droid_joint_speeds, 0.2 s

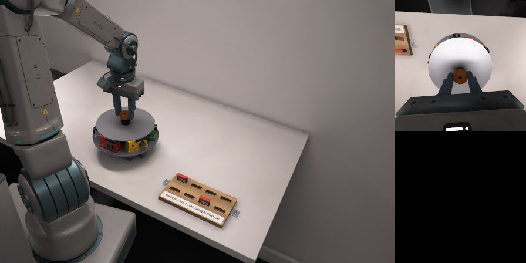R joints -55 19 -62 124 22 49 167, 443 12 146, 0 0 -100, 11 99 0, 34. Torso joints 487. Camera -363 -355 759, 78 14 -61, 23 -97 8

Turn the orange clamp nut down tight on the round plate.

[0.05, 0.00, 0.03, -0.01, 0.03, 0.03, -0.05, 0.58, 0.000]
